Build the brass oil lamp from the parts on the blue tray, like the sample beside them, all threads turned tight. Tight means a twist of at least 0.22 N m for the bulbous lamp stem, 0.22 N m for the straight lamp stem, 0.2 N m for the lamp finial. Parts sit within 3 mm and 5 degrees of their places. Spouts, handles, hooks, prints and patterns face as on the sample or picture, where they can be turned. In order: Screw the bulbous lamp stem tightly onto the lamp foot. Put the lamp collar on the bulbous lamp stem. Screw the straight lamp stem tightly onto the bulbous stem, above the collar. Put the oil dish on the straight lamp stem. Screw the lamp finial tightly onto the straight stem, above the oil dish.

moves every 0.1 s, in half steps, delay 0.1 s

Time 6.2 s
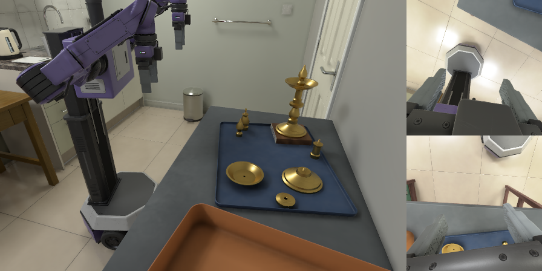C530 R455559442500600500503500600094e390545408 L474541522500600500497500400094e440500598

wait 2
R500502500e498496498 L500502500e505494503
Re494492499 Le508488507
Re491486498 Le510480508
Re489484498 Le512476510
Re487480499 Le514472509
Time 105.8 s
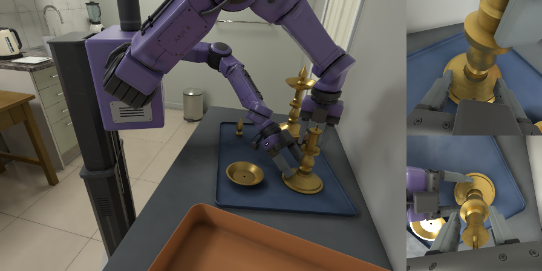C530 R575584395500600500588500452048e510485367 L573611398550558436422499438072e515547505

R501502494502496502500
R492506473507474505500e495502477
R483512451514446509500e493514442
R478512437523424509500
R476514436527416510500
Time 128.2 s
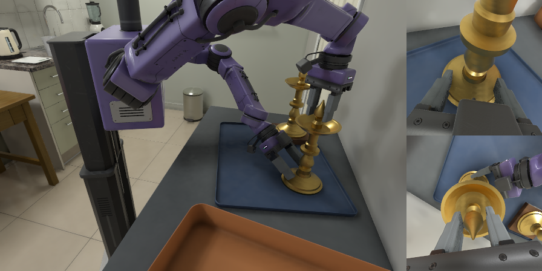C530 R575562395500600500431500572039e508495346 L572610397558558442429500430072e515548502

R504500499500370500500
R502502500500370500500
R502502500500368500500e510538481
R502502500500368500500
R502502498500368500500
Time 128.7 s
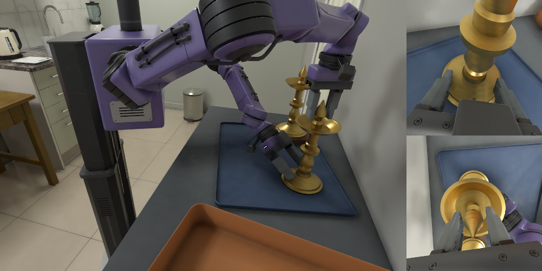C530 R575562395500600500401500487039e510502342 L572610397558558442429500430072e515548502

R503502497500370500500e509536486
R502502500500370500500
R502502500500370500500
R502502500502368500500
R502502500502368500500e508536492
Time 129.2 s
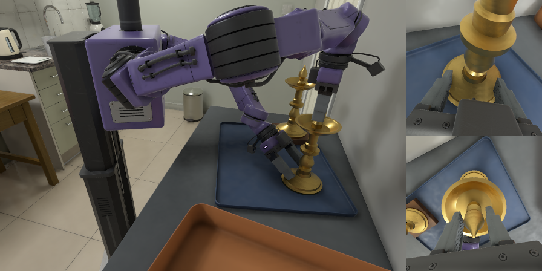C530 R575562395500600500461500408039e512510339 L572610397558558442429500430072e515548502

R504502499500368500500
R504502499500368500500
R504502499500368500500
R502502500500394500500e505528495
R502502498500438500500
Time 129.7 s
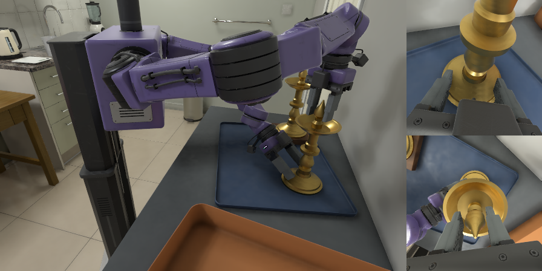C530 R575562395500600500561500421039e514516338 L572610397558558442429500430072e515548502

hold
hold
R504502499500502500483
hold
hold
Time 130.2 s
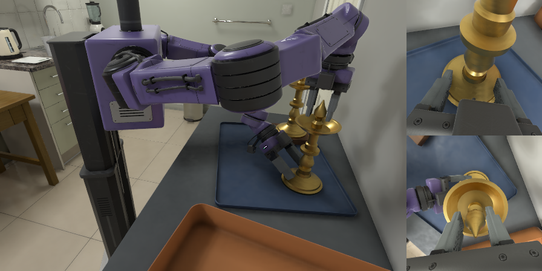C530 R574562394500600500580500440037e514519337 L572610397558558442429500430072e515548502

R500502502
R500502502500524500500
R500502502500570502500
R500502502500608502490
R500502502500628500500e493472504
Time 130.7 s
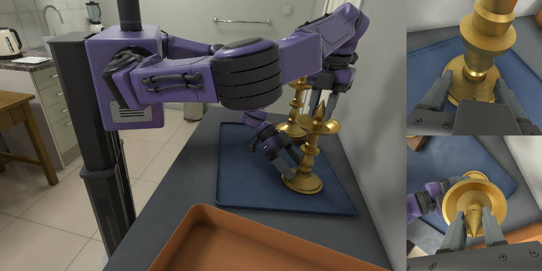C530 R575562394500600500569500428029e514518337 L572610397558558442429500430072e515548502

R500502502500632500500
R500502502500634502500
R500502500500634502500e491470504
R502502500500632500500
R502502500500632500500
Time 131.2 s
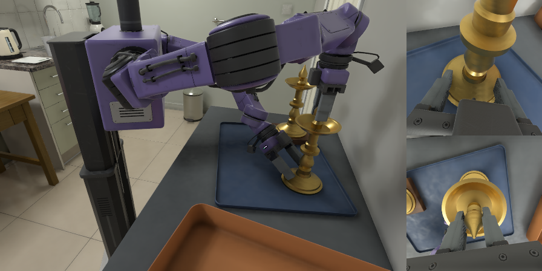C530 R575562394500600500464500407029e512509339 L572610397558558442429500430072e515548502

R500502500500634502500
R500502500500634500500e490468510
R500502500500632500500
R500502500500632502500
R500502500500632502500e490464519
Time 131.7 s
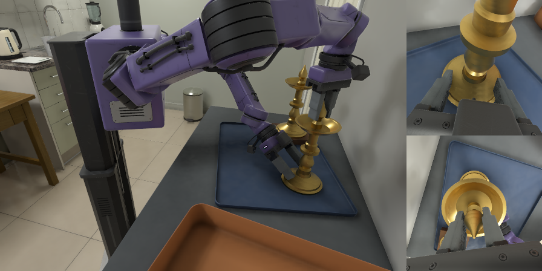C530 R575562395500600500401500484029e510501342 L572610397558558442429500430072e515548502

R500502500500632502500
R500502500500632502500
R500502500500632502500e487460525
R500502500500632502500
R498502500500632502500e486462530
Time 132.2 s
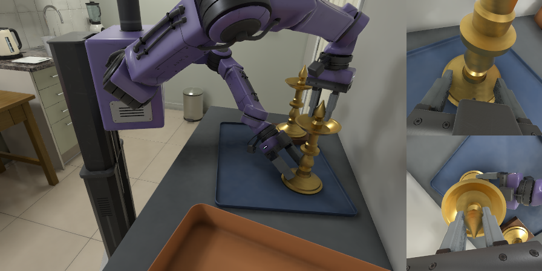C530 R575562394500600500429500571029e508494346 L572610397558558442429500430072e515548502

R498502500500632502500
R498502500500632502500e486462538
R498500500500632502500
R498500500500632502500
R498500500500632502500e485464551
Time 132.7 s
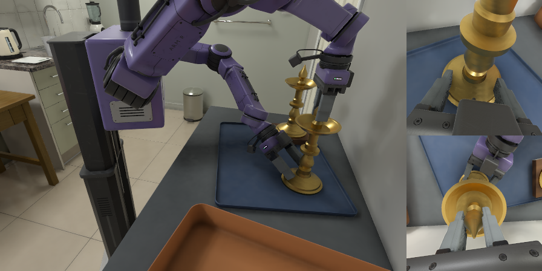C530 R575562394500600500525500597029e505485354 L572610397558558442429500430072e515548502

R498500500500632502500
R498500500500632500500
R498500500500632500500e485472561
R498500502498632502500
R500500502498632502500
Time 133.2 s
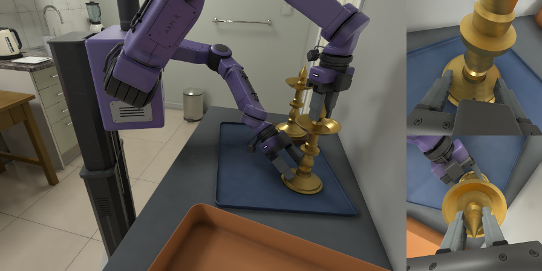C530 R575562394500600501596500526029e501478367 L572610397558558442429500430072e515548502

R500500500498632502500e490484566
R500500502498608500500
R500500500500564500500
hold
hold
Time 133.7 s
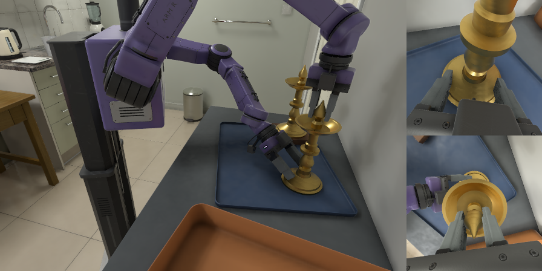C530 R575563394500600500581500442029e499475379 L572610397558558442429500430072e515548502

hold
R500500502500500500510
hold
hold
hold
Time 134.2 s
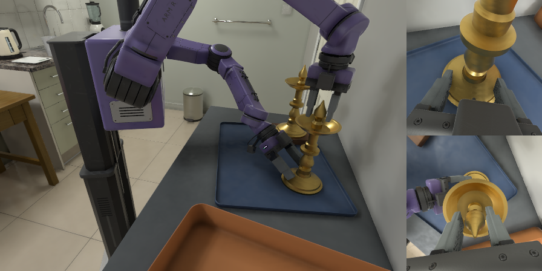C530 R575562395500600500580500440039e499474380 L572610397558558442429500430072e515548502

R503502497500474502500
R503502497500430502500
R503502497500390500500e510512444
R502502500500372500500
R502502500500368500500e512520434
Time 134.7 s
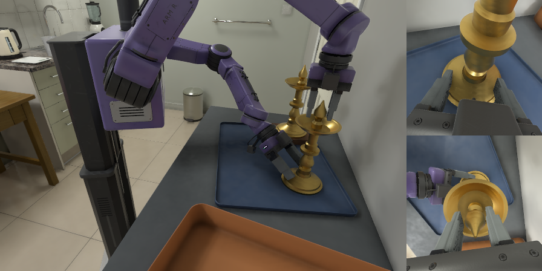C530 R575562395500600500596500472039e500475375 L572610397558558442429500430072e515548502

R502502500500370500500
R504502499500370500500
R502502500500370500500e513532440
R502502500500368500500
R502502498502368500500
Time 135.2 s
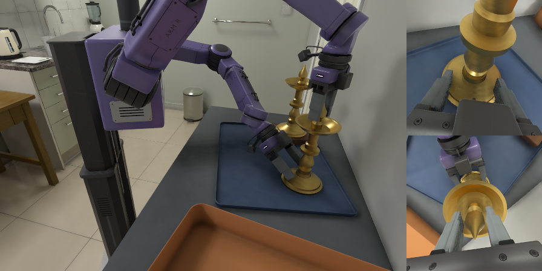C530 R574562395500600500565500576039e503483358 L572610397558558442429500430072e515548502

R503502497500368500500e516540451
R504502499500370500500
R504502499500370500500
R502502500500370502500e515542464
R502502500500370500500
